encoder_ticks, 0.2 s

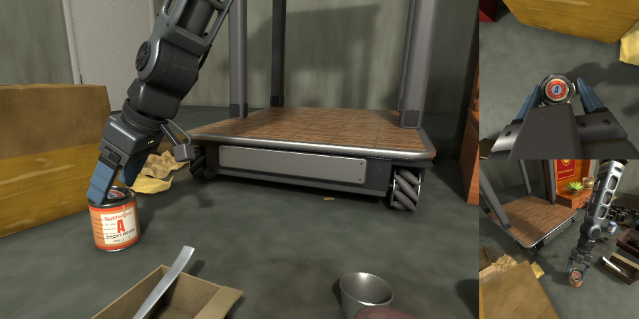R joints 162 -50 -37 60 -19 0 -42, 669 -211 102, 9 -51 -85, -98 -19 1, 71. Torso joints 13. Camera 1022 190 279, -87 -41 -26, -42 91 -1
3895,1481,1631,2735,1828,2045,1565,71,13

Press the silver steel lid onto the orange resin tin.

3897,1483,1631,2730,1828,2045,1565,71,13
